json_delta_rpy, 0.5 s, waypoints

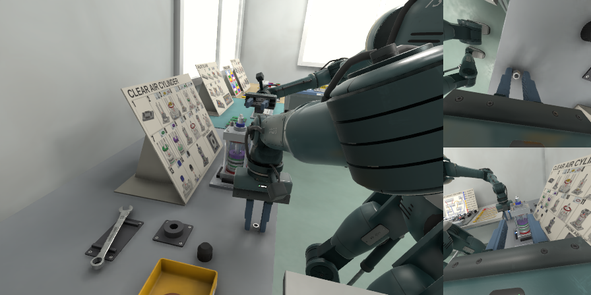R 424 -256 967, 12 99 -1, 99 -12 0, 40. L 371 148 795, 1 1 -100, 100 8 1, 21. Base. Camera 376 608 1143, 16 -92 -37, -98 -20 7

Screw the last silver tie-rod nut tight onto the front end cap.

{"right": {"position": {"x": 0.0, "y": 0.0, "z": 0.3}}, "left": {"position": {"x": 0.0, "y": 0.1, "z": 0.2}, "grip": 0.00}}
